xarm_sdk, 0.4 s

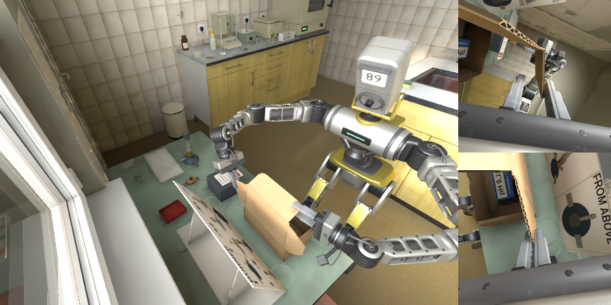R 573 -193 163, 3 44 -90, 100 -5 1, 2. L 535 59 229, 12 -99 -3, 16 -1 99, 31. Base. Camera 962 297 831, -46 -62 -63, -78 62 -4
right.set_servo_cartesian([572.8, -193.2, 163.4, 179.6, -25.8, 87.5])
right.set_gripper_position(18)
left.set_servo_cartesian([535.1, 58.7, 228.5, 91.6, 9.0, 7.3])
left.set_gripper_position(241)
base.move(0.0, 0.0, 0.0)

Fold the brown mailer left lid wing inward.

right.set_servo_cartesian([572.6, -193.3, 163.5, 179.9, -26.0, 87.5])
right.set_gripper_position(0)
left.set_servo_cartesian([539.7, 74.9, 249.1, 96.1, 31.1, 8.7])
left.set_gripper_position(278)
